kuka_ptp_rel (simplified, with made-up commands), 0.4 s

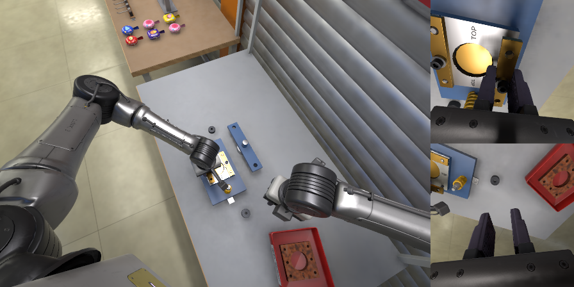R joints 85 30 -98 130 80 -85 100, 351 -72 291, 0 0 -100, 0 -100 0, 25. L joints 62 43 -105 115 55 -70 -41, 367 172 85, 0 0 -100, -85 53 0, 20. Torso joints 452. Base. Head 33 66. Camera 210 32 798, 34 22 -91, 54 -84 0

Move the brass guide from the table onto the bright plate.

L: PTP_REL {A1 -0.77, A2 -0.41, A3 -0.22, A4 -1.22, A5 -0.60, A6 0.79, A7 -0.30}
L: GRIP(9.8)
